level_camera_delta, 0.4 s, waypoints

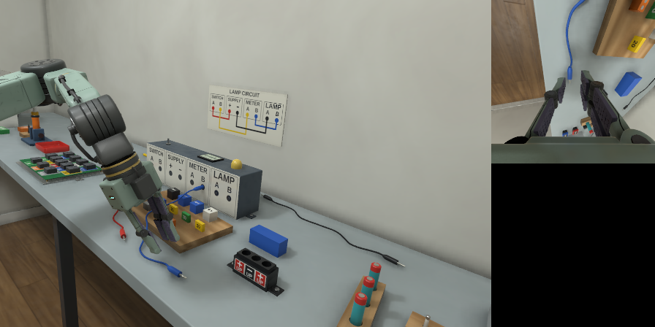R -137 316 534, 41 91 9, 53 -31 79, 26. Base. Camera 392, 2 27 96, 100 -9 0

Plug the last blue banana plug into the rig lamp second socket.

R522554504489499548500 B500500500
